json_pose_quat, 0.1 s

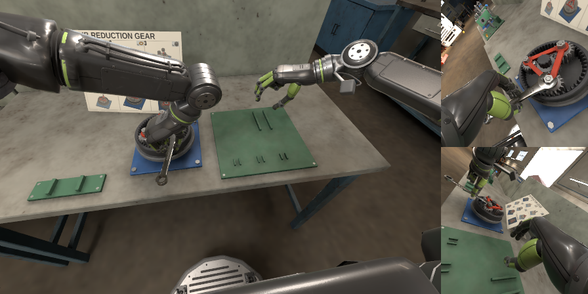R 518 -224 163, 17 37 -91, 38 83 41, 45, tips 15 17 125, 24 77 125, 7 77 125, -10 40 66, -21 39 59. L 432 75 107, 0 1 -100, -18 -98 -1, 13, tips 15 -32 124, 23 -60 126, 6 -60 125, -10 -43 56, -22 -42 51. Base. Head -9 50. Camera 99 -15 484, 63 -10 -77, -16 -99 0
{"right": {"position": [0.518, -0.224, 0.163], "rotation": [0.044, 0.207, 0.956, 0.205], "gripper": 0.045, "thumb": [0.015, 0.017, 0.125], "index": [0.024, 0.077, 0.125], "middle": [0.007, 0.077, 0.125], "ring": [-0.010, 0.040, 0.066], "little": [-0.021, 0.039, 0.059]}, "left": {"position": [0.432, 0.075, 0.107], "rotation": [0.003, -0.996, 0.092, 0.000], "gripper": 0.013, "thumb": [0.015, -0.032, 0.124], "index": [0.023, -0.060, 0.126], "middle": [0.006, -0.060, 0.125], "ring": [-0.010, -0.043, 0.056], "little": [-0.022, -0.042, 0.051]}, "base": [0.000, 0.000, 0.000], "head": [-0.157, 0.874]}

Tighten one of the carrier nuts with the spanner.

{"right": {"index": [0.024, 0.077, 0.126], "ring": [-0.010, 0.040, 0.065]}, "left": {"position": [0.434, 0.088, 0.107], "rotation": [0.004, -0.987, 0.161, 0.000], "gripper": 0.000, "thumb": [0.017, -0.046, 0.119], "index": [0.022, -0.051, 0.123], "middle": [0.006, -0.054, 0.123], "ring": [-0.010, -0.043, 0.055]}}
